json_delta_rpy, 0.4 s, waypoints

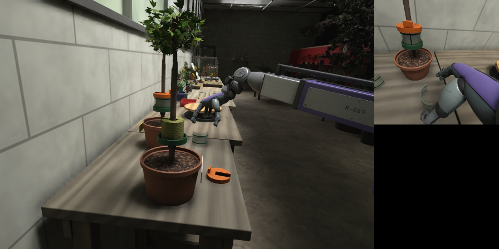R 678 -225 944, 10 49 -86, 94 -33 -8, 89, tips 15 -5 122, 24 99 120, 6 100 123, -9 32 78, -18 32 70. Base. Camera 507 596 1180, 27 -92 -29, -95 -30 5

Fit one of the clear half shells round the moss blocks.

{"arm": {"position": {"x": -6.0, "y": 11.6, "z": 0.9}, "rotation": {"roll": -0.1, "pitch": -0.1, "yaw": -26.5}, "thumb": {"thumb_x": 0.0, "thumb_y": 0.1, "thumb_z": 0.0}, "index": {"index_x": 0.7, "index_y": 0.3, "index_z": 0.4}, "middle": {"middle_x": -0.1, "middle_y": 0.3, "middle_z": 0.0}, "ring": {"ring_x": 0.0, "ring_y": -0.3, "ring_z": -1.1}, "little": {"little_x": 0.4, "little_y": 0.7, "little_z": 0.5}}, "base": {"forward": 0.2, "left": 0.1, "turn_left": 0.0}}
